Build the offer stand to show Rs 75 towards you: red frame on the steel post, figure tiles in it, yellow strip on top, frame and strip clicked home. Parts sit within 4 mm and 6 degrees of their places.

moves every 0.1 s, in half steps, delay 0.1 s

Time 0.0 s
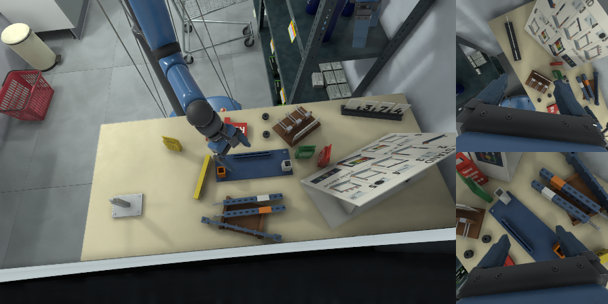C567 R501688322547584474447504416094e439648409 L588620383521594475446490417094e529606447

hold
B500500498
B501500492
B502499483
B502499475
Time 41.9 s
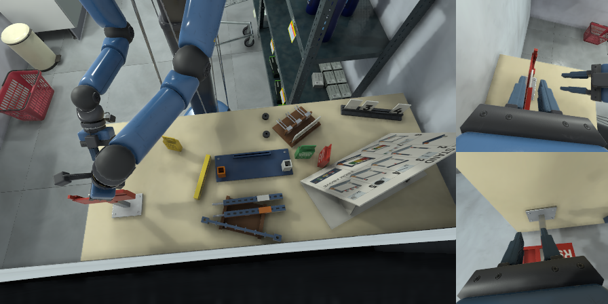C567 R385682316499574433600507506036e393647434 L404653289437577492490502600028e473621365

L606488520492496497500
L606494522490494497500
L606500524489494495500
L606502526489492495500
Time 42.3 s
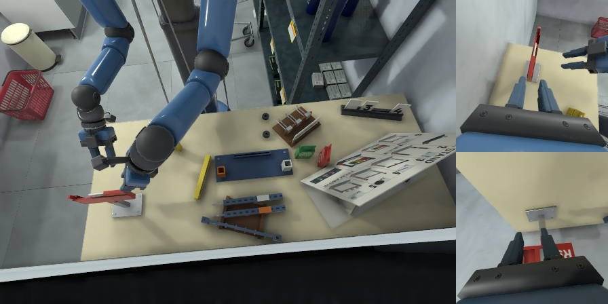C567 R386682316499574433600507506036e393647434 L427651293439578484486510599028e485632375

L606504526487492494500
L608506526485492494500
L607508528485492492500
L605510530487492492500
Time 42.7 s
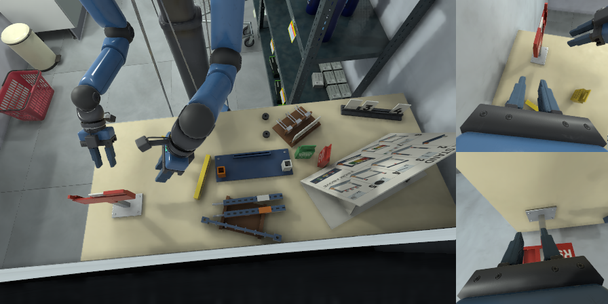C567 R386682316499574433600507506036e393647434 L451652299444578471481521596028e494641388

L605510530487494492500
L605512532485494492500
L603512534485494492500
L603512534487494490500
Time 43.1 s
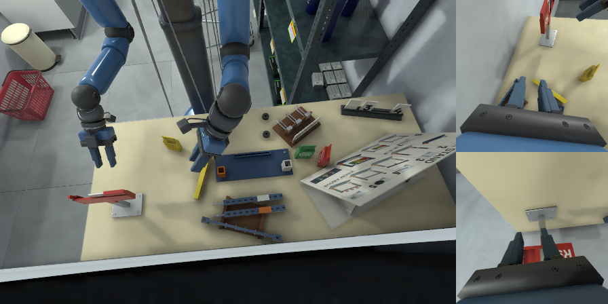C567 R386682316499574433600507506036e393647434 L474654306450577460477533592028e500645401

L605512534487494488500
L605514536487494486500
L604516538490498485500
L602516540492500485500
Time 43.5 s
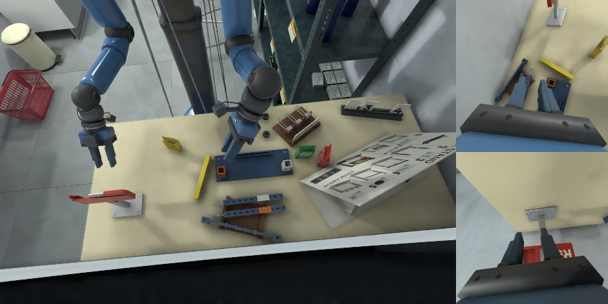C567 R386682316499574433600507506036e393647434 L494657313457577452477542588028e502647410

L602518542496504483500
L602518544502506484500
L601520546508508485500
L599520546512508487500
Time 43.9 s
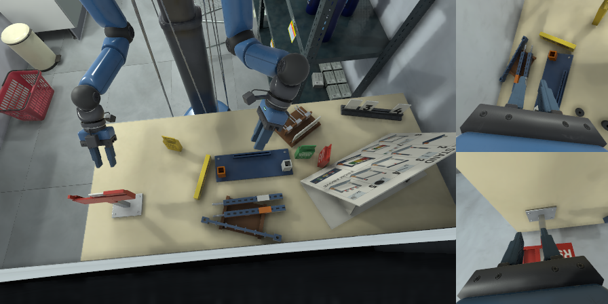C567 R386682316499574433600507506036e393647434 L516660323464580452485546587028e504648415

L599520548513510489500
L599520549513510491500
L601520550507504489500
L601520550502500484500
